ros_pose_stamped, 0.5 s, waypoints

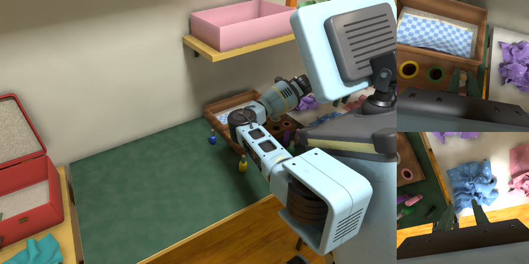R 417 -281 154, 1 1 -100, -1 -100 -1, 40. L 583 -95 93, 58 -1 -82, 0 -100 1, 15. Base. Camera -148 611 762, 72 -31 -63, -44 -89 -7
right_pose: {position: {x: 0.4166, y: -0.2812, z: 0.1543}, orientation: {x: -1.000, y: 0.004, z: -0.003, w: 0.003}}
right_gripper: {position: 0.0401}
left_pose: {position: {x: 0.5827, y: -0.0953, z: 0.0931}, orientation: {x: 0.953, y: -0.001, z: 0.302, w: 0.005}}
left_gripper: {position: 0.0148}
base: {forward: 0.0000, left: 0.0000, turn_left: 0.000}

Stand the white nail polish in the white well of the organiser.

right_pose: {position: {x: 0.4164, y: -0.2811, z: 0.1543}, orientation: {x: -1.000, y: 0.004, z: -0.003, w: 0.003}}
left_pose: {position: {x: 0.5834, y: -0.0952, z: 0.0804}, orientation: {x: 0.953, y: -0.001, z: 0.303, w: 0.005}}
left_gripper: {position: 0.0080}
base: {forward: 0.0000, left: -0.0001, turn_left: 0.000}
